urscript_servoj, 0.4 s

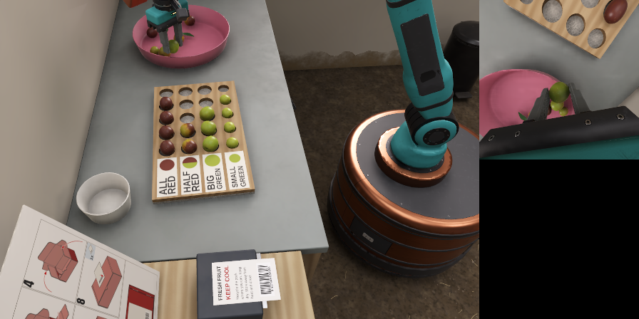R joints 4 23 76 0 80 39, 888 -52 96, 0 0 -100, 67 74 0, 37. Camera 703 902 721, -1 -64 -77, -100 1 0
servoj([0.0620, 0.4056, 1.3273, -0.0039, 1.4018, 0.6744])
rq_move(169)

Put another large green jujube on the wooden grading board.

servoj([-0.0651, 0.2998, 1.4824, -0.0011, 1.3553, 0.8003])
rq_move(174)
